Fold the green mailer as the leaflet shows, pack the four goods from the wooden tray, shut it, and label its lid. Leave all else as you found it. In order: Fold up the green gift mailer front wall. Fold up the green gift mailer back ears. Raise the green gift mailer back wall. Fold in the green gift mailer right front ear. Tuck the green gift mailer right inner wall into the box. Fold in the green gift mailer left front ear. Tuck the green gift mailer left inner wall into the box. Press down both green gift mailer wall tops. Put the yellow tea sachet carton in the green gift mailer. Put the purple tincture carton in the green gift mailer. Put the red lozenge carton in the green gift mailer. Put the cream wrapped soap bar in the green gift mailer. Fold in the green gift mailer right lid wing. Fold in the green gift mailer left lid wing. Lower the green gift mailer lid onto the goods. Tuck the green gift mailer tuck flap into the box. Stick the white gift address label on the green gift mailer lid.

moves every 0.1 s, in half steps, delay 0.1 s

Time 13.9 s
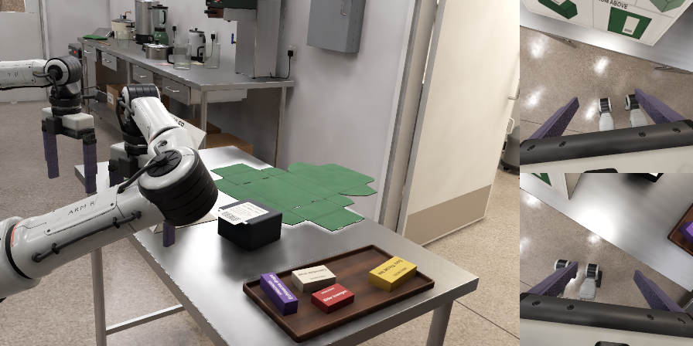C520 R448612468500600500584500445128e476557399 L394610520500600500584500445128e320555529

hold
R500496500 L500496500
R500488500e500488500 L500488500e500488500
R500476500e500474500 L500476500e500474500
R500466500e500464500 L500466500e500464500
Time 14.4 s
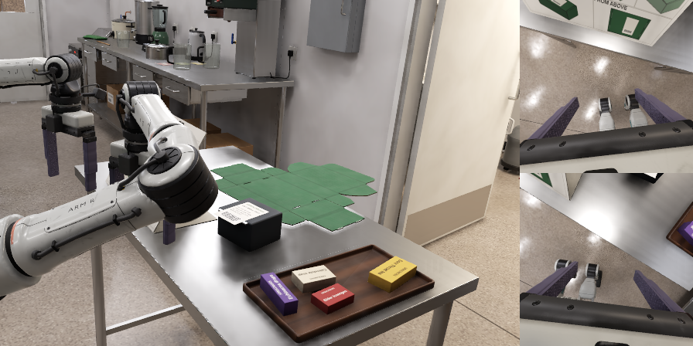C520 R448611468500600500584500445128e476556399 L394609520500600500584500445128e320554529

R500458500e500460500 L500458500e500460500
R500448500e498456502 L500448500e502456498
R500452500e498458500 L500452500e500456498
R500460500e500460500 L500458500e500460500
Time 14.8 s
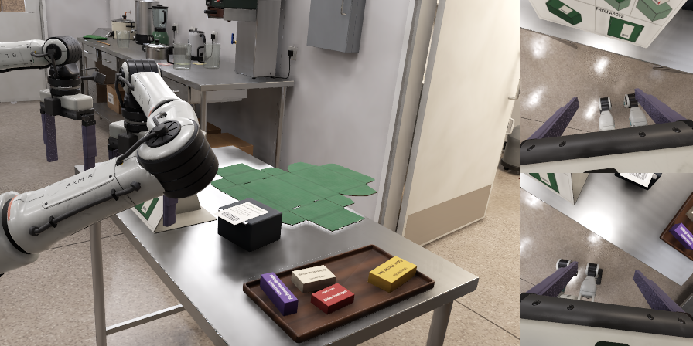C520 R448600468500600500584500445128e476548399 L394597520500600500584500445128e320546529

R500462500e500460500 L500460500e500460500
R500460500e500460500 L500460500e500460500
R500462500e500462500 L500462500e500462500
R500464500e500462500 L500464500e500464500
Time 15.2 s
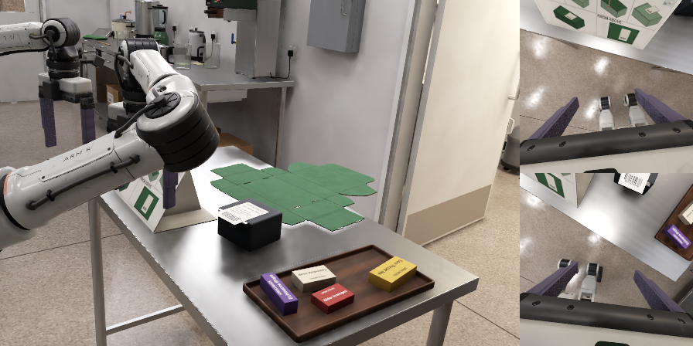C520 R448591468500600500584500445128e476539399 L394588520500600500584500445128e320536529

R500462500e500462500 L500464500e500462500
R500462500e500462500 L500464500e500462500
R500462500e500462500 L500462500e500462500
R500462500e500462500 L500462500e500462500
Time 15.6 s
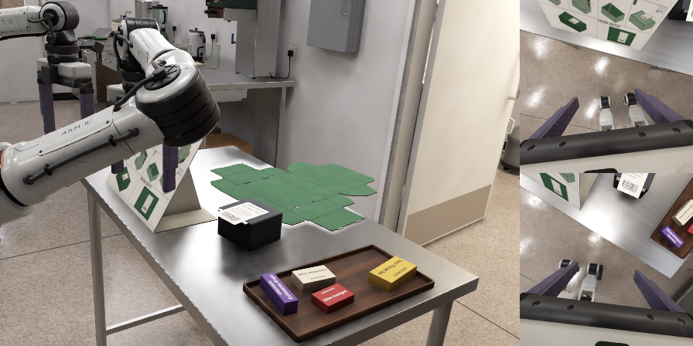C520 R448584468500600500584500445128e476530399 L394581520500600500584500445128e320528529

R500464500e500462500 L500462500e500462500
R500464500e500462500 L500464500e500462500
R500462500e500462500 L500462500e500462500
R500462500e500462500 L500462500e500462500
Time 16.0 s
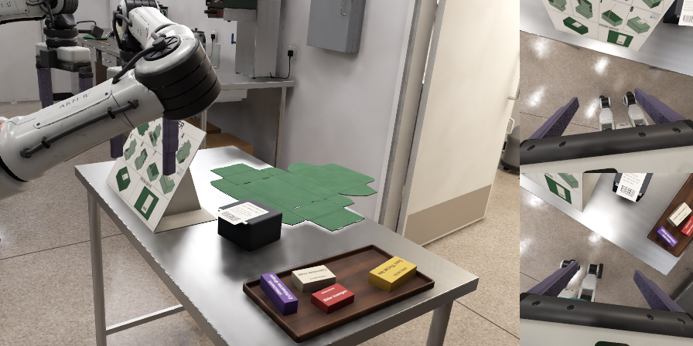C520 R448575468500600500584500445128e476522399 L394572520500600500584500445128e320520529

R500466500e502464500 L500466500e500464502
R500474500e504466500 L500474500e498466504
R500486500e502478500 L500486500e498478502
R500496500 L500496500
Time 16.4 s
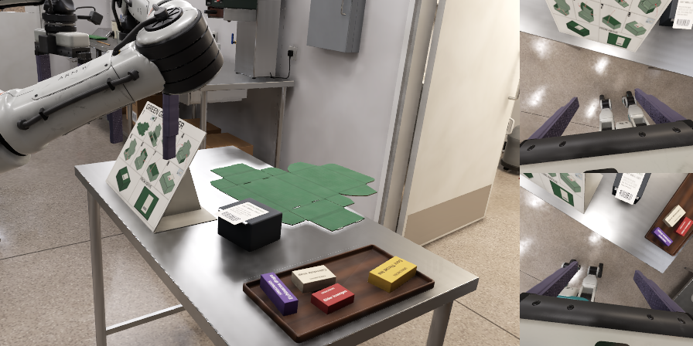C520 R448568468500600500584500445128e476514399 L394566520500600500584500445128e320512529

hold
hold
hold
hold
R502496514 L476486541509500495500
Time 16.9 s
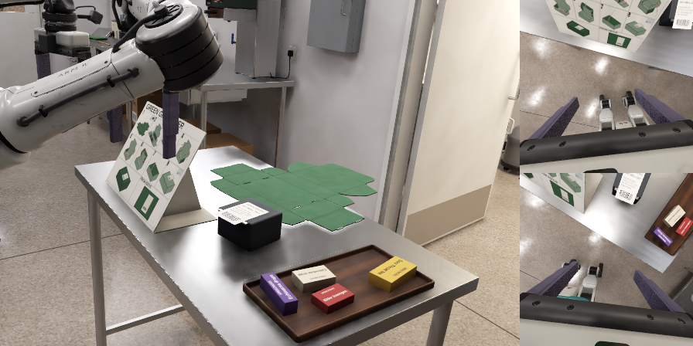C520 R448568468500600500584500445128e476513399 L394565520500600500584500445128e320511529

R503494526 L453472582519500488500
R500494532 L443466597522498485500
R502494532 L444466595522498485500
R505494530 L448464592522500485500e421502497
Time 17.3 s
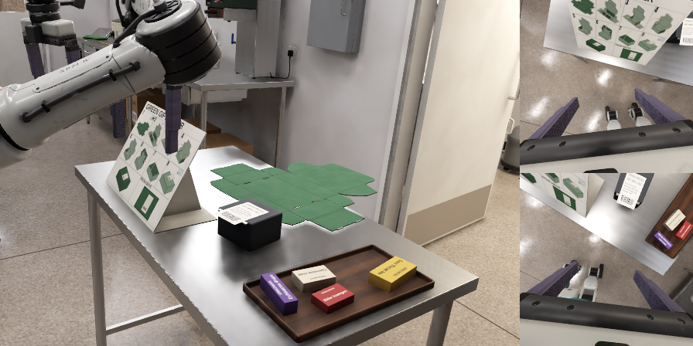C520 R448567473500600500584500445128e476512404 L384560536509599513584500446128e308511531

R503494530 L448464592525500487500
R501494528 L444466595525498487500
R503494524 L444466595523498487500
R502496522 L446464595523498487500
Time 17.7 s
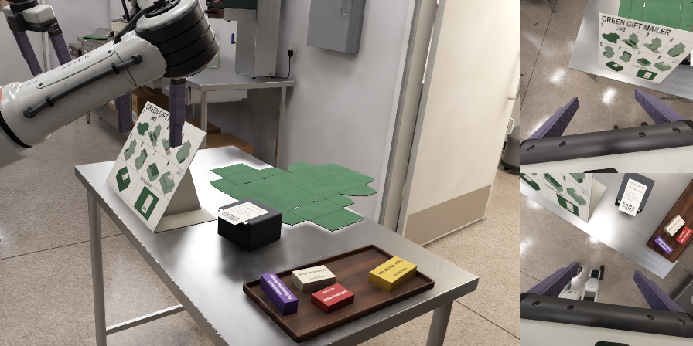C520 R449565479500600500584500445128e474511409 L372552557519593530584500446128e291513530

R502496520 L448464590522498485500
R502496522 L451468582521498488500
R502496520 L460474569519498490500e458514489
R501498512 L478484539
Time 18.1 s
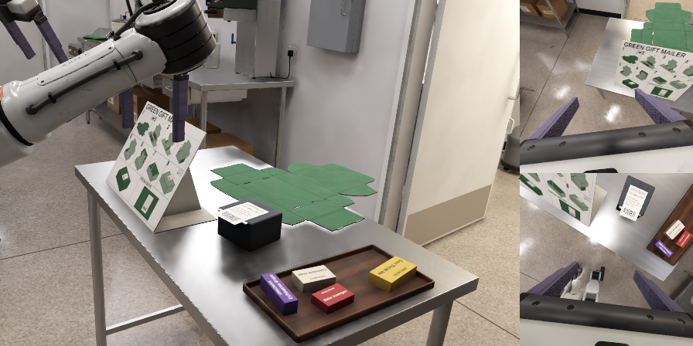C520 R450565484500600500584500445128e473510413 L361545576528585545585500447128e278519529

L493494511
hold
hold
B501500501
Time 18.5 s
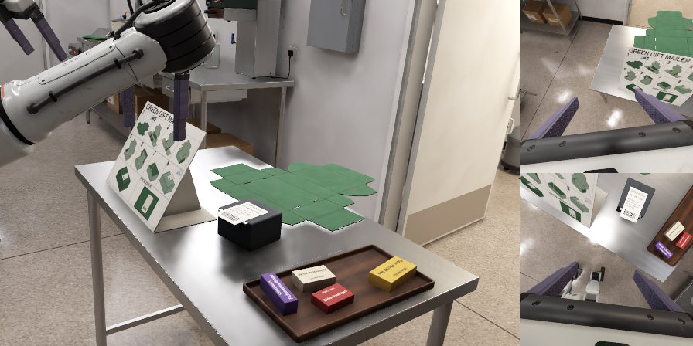C520 R450565485500600500584500445128e472510415 L360543579529583547585500448128e275519528

B507500507
B519500518
B533501531
R503502508 L501506508 B544502542
